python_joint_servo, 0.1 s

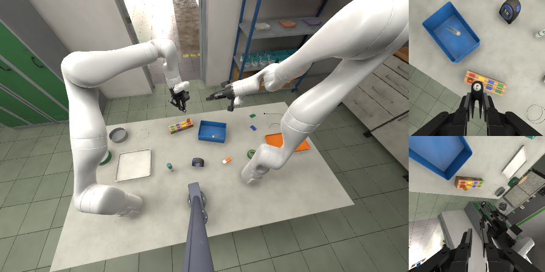R joints -35 11 -19 130 -73 54 92, 446 -190 287, 40 73 -56, -51 68 53, 17. L joints 20 48 -32 60 14 81 104, 509 -28 207, -15 -8 -99, -49 87 0, 20. Camera -94 -17 811, 51 -13 -85, -24 -97 0
right.servo_j([-0.607, 0.195, -0.335, 2.262, -1.266, 0.944, 1.599])
right.gripper.move(0.017)
left.servo_j([0.348, 0.832, -0.567, 1.044, 0.251, 1.408, 1.821])
left.gripper.move(0.020)

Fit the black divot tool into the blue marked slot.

right.servo_j([-0.701, 0.358, -0.435, 2.365, -1.482, 0.931, 1.756])
left.servo_j([0.337, 0.835, -0.565, 1.028, 0.253, 1.425, 1.836])
left.gripper.move(0.000)
